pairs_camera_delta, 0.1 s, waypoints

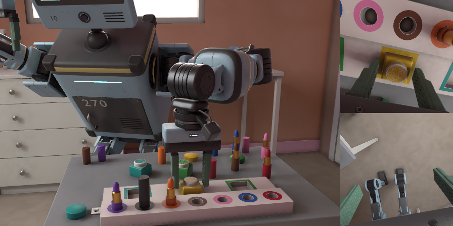R -463 -178 887, 1 97 25, -98 -5 22, 110. L 43 140 691, 1 97 25, -99 4 -13, 52. Base. Camera 346, -1 -97 -25

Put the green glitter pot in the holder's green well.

R: position x=+0 y=+0 z=+0 | L: position x=+0 y=-12 z=+2 rotation rx=-0.2 ry=-0.1 rz=+0.1 | base forward=+0 left=+0 turn_left=+0.0
